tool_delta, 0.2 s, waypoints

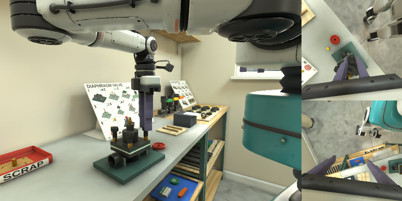R 436 -37 716, 0 100 0, -86 0 -51, 128. L -17 159 543, 0 100 0, 42 0 -91, 32. Base. Camera 1113, 0 13 99, 100 0 0

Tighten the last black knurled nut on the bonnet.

R500500500 L500500500500500487483 B500500500
